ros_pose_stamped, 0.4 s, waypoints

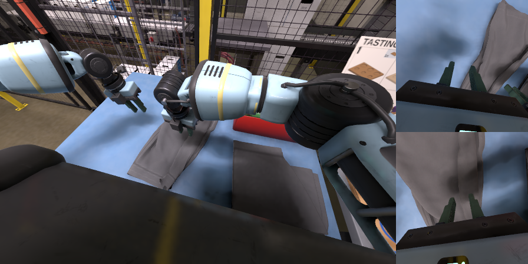R 462 138 88, 11 -6 -99, -13 -99 5, 32. L 514 362 103, 13 -21 -97, 7 -97 22, 36. Base. Head 14 54. Camera 183 18 503, 56 14 -81, 25 -97 0
right_pose: {position: {x: 0.4618, y: 0.1383, z: 0.0877}, orientation: {x: 0.996, y: -0.063, z: 0.059, w: 0.028}}
right_gripper: {position: 0.0316}
left_pose: {position: {x: 0.5138, y: 0.3617, z: 0.1031}, orientation: {x: 0.991, y: 0.041, z: 0.060, w: 0.111}}
left_gripper: {position: 0.0355}
base: {forward: 0.0000, left: 0.0000, turn_left: 0.000}
head: {pan: 0.251, tilt: 0.951}

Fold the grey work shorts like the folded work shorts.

right_pose: {position: {x: 0.4458, y: 0.1468, z: 0.0308}, orientation: {x: 0.995, y: -0.100, z: -0.003, w: 0.025}}
right_gripper: {position: 0.0276}
left_pose: {position: {x: 0.5135, y: 0.3616, z: 0.1030}, orientation: {x: 0.991, y: 0.041, z: 0.060, w: 0.111}}
